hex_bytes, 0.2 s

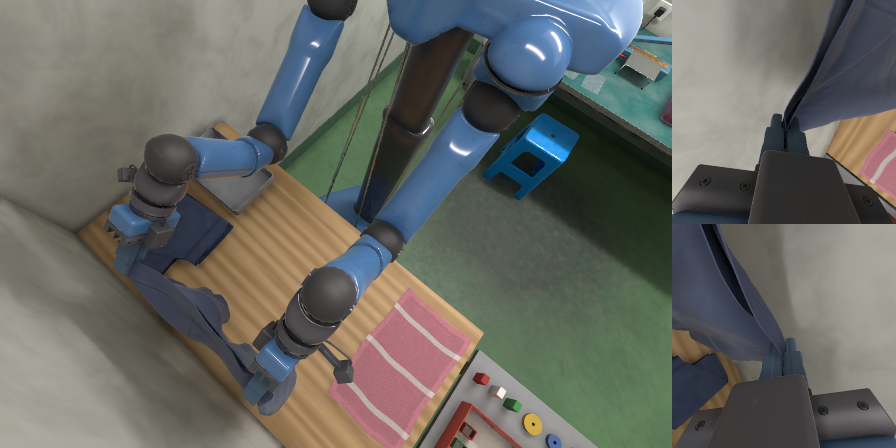R -328 593 144, -49 64 -59, -41 -77 -49, 6. L -83 591 -60, -49 65 -59, 42 76 49, 7. Base. Camera 1178, 7 93 36, 100 -8 0

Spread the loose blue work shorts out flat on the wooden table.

7F48329177CA7FD800FF17DE7D191D83A802801ED7800800800
